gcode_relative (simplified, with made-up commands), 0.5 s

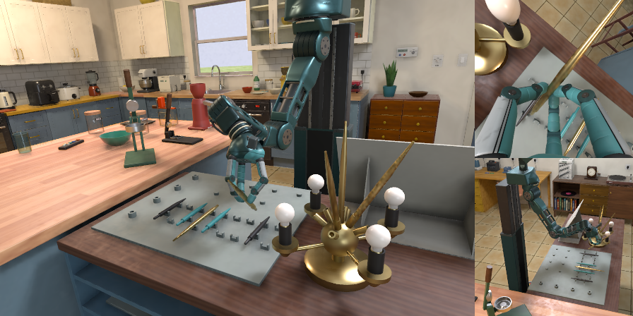R 605 -9 150, 47 14 -87, 17 -98 -7, 5, tips 0 -19 152, 6 3 150, -5 3 149. Base. Camera 1201 335 481, -82 -48 -31, -49 87 -6

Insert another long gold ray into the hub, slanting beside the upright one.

G91 G1 X-3.4 Y47.3 Z43.3 A16.0 B-21.2 C4.3 S30.6
M100 (index) 0.5 -1.0 1.5
M100 (middle) -0.5 0.0 1.0
